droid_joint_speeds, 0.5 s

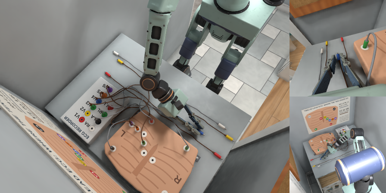R joints 20 60 20 94 51 50 40, 542 182 27, 0 82 -57, 100 0 0, 18. Torso joints 395. Base. Camera 800 171 828, -28 -28 -92, -61 79 -5

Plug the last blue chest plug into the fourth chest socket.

[-0.02, 0.02, 0.00, -0.01, 0.00, -0.02, 0.00, 0.94, 0.000, 0.000, 0.000, 0.000]
